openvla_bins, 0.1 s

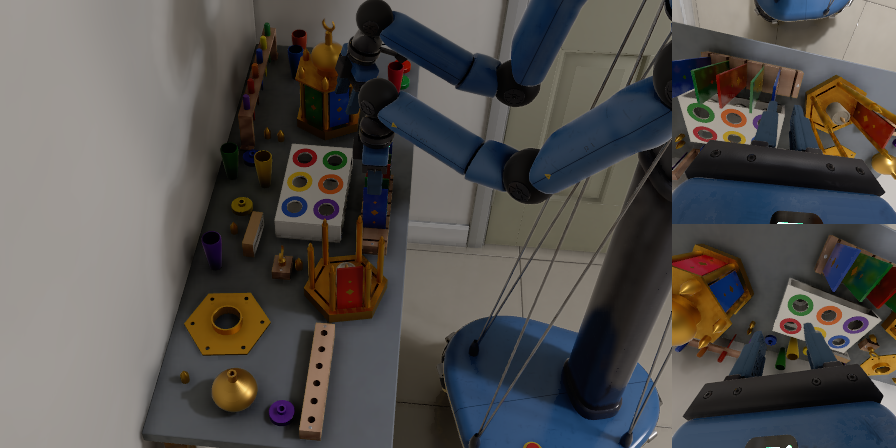R 25 -277 1882, -23 62 75, 37 77 -52, 54. L 80 -83 1753, 1 68 73, -10 73 -68, 21. Base. Camera 1404, 0 -68 -73

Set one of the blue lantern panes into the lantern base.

128 128 128 128 128 128 147 129 131 137 128 128 129 56 128 128 128
